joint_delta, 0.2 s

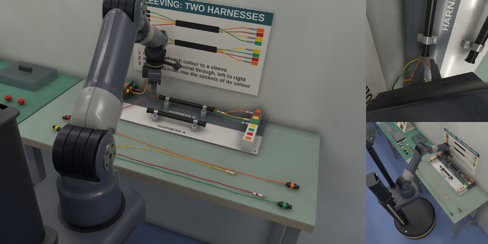R joints -14 55 62 3 61 -108, 619 153 48, 3 6 -100, -86 -51 -6, 18. Torso joints 456. Base. Camera -381 -430 691, 76 34 -55, 44 -89 6

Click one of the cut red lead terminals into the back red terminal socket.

R506477509499514500500
